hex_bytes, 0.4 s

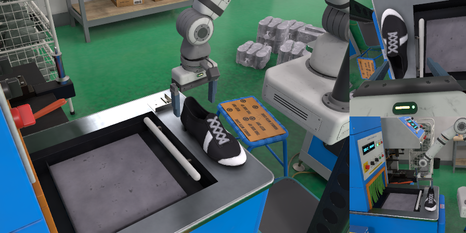R 54 520 733, 4 100 3, -85 4 -52, 102. Camera 1509, 0 61 79, 100 0 0

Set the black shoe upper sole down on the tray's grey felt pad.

8F25ED82F77B80A81C000
